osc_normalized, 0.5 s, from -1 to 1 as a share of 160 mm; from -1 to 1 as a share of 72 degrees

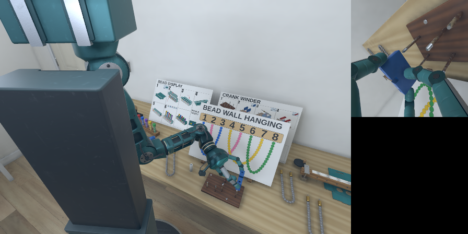R 116 -424 97, -29 -66 -69, 94 -4 -35, 49, tips 0 -51 152, -1 -1 147, -40 23 152. Base. Camera -383 -235 738, 83 9 -56, 9 -100 -3

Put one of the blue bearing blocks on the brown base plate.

[0.004, 0.000, -0.039, 0.003, -0.002, -0.002, 0.54, 0.000, 0.000, 0.000, 0.000, 0.000, 0.000, 0.000, 0.000, 0.000, 0.000, 0.000, 0.000]
